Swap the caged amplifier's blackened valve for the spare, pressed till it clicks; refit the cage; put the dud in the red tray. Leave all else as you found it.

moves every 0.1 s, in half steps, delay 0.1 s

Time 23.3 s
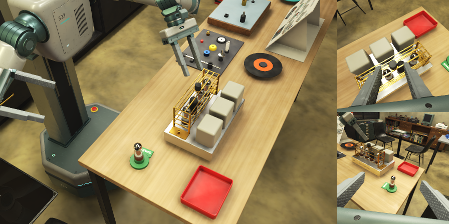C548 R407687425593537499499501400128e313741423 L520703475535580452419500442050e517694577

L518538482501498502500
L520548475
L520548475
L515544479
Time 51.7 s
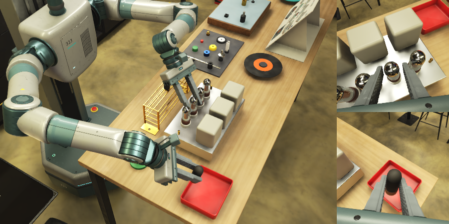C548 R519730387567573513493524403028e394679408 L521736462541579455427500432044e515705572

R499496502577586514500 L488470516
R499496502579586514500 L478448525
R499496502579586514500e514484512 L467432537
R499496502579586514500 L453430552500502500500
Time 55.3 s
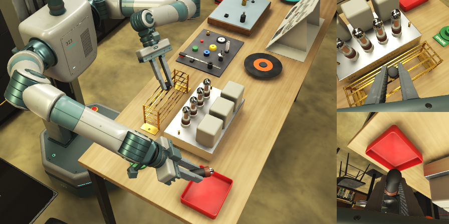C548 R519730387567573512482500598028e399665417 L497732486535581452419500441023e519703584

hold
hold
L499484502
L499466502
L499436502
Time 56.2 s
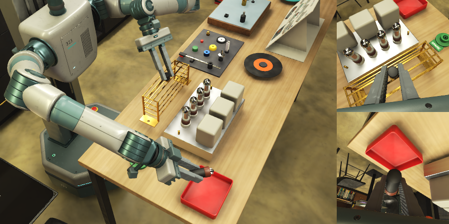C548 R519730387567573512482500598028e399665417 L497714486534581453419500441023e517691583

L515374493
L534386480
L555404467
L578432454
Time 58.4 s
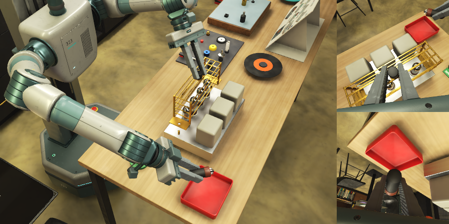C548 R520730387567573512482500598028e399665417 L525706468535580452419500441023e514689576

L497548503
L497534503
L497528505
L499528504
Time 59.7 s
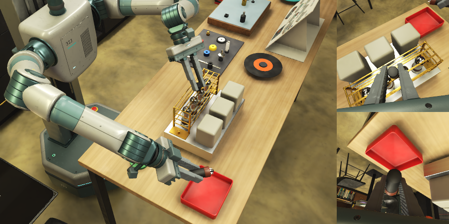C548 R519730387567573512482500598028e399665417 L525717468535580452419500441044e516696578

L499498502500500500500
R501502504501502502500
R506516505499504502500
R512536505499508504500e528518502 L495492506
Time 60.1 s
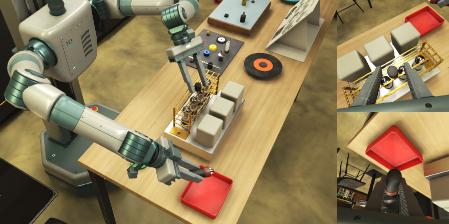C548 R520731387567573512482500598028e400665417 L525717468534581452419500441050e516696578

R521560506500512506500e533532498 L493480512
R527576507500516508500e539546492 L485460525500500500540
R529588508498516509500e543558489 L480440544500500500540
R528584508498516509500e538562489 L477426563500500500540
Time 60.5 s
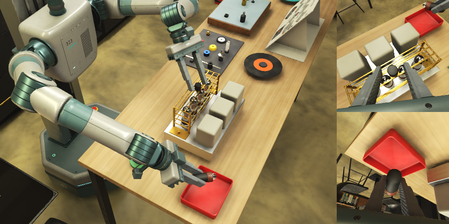C548 R523741387565576507489500599028e405670417 L523714471534581452419500441077e516693580

R523574508498512507500e534560490 L479422584500500500538
R518560505499508504500e529552491 L485426596
R512548505e523542493 L491436601
R507538504500504500500e519534494 L493448590
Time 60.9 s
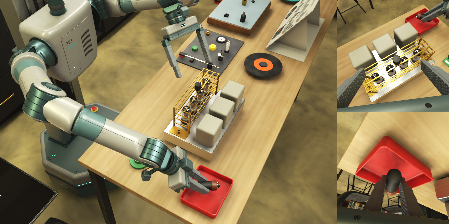C548 R527754388562579503496500600028e409678415 L520701484535580452419500441128e517686590

R505530503 L496462570
R502520501 L497476545
R501510502 L499486525
hold
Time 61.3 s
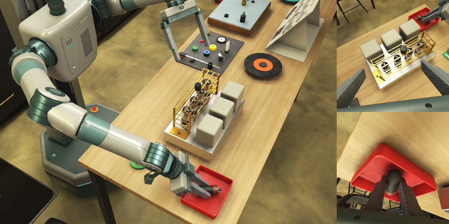C548 R528760388562579502497500600028e410681414 L520695495534581452419500441128e517684597

hold
L499498502
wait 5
L496498501
hold
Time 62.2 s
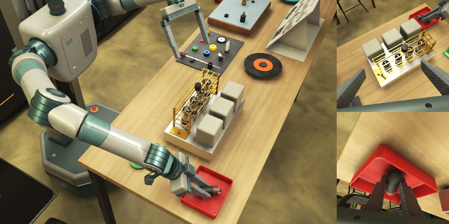C548 R529760388562579502497500600028e410681414 L520695495534581452419500441128e517684597

hold
L499498502
hold
R499496502500500500516
hold
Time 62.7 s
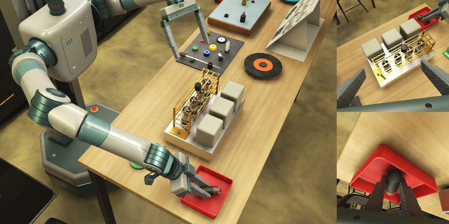C548 R529760388562579502497500600029e410681414 L519695495534581452419500441128e517684597

hold
R499498502
R499496502
R492482502
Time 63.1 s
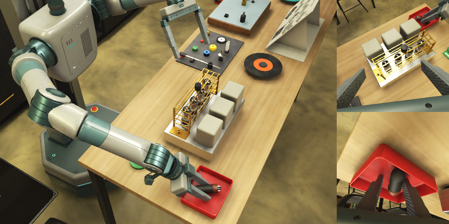C548 R529760388562579502497500600044e410681414 L519695495534581452419500441128e517684597

R486464502
R475436501
R465416502500500500540
R454396501500500500540e454450501
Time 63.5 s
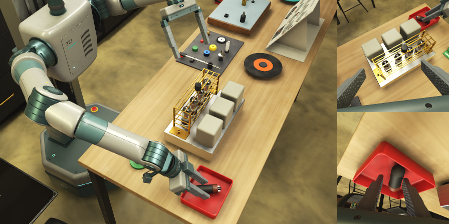C548 R526753388562579502497500600044e406675415 L519695495534581452419500441128e517684597

R446388502500500500537e446446502
R440388503e442446503
R438392502e443450505
R448412501e456462505
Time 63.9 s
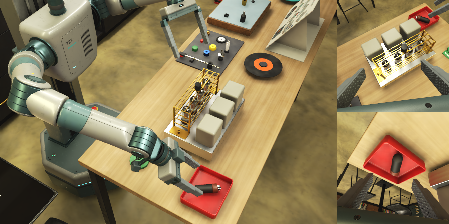C548 R517735388562578502497500600090e395665415 L519695495534581452419500441128e517684597

R461436501e470476503
R478462502
hold
hold
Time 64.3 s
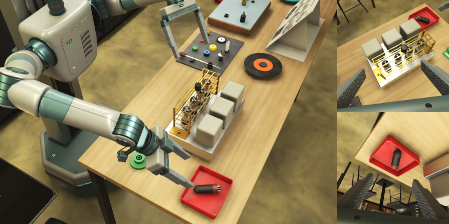C548 R511725387562578502497500600090e390661415 L519695495534581452419500441128e517684597

hold
hold
hold
hold
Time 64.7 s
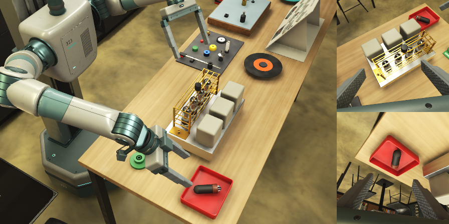C548 R511725387562579502497500600090e389661415 L519695495534581452419500441128e517684597

hold
hold
hold
hold
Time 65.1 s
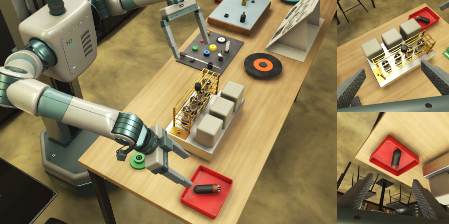C548 R511725387562579502497500600090e390661415 L519695495534581452419500441128e517684597

done
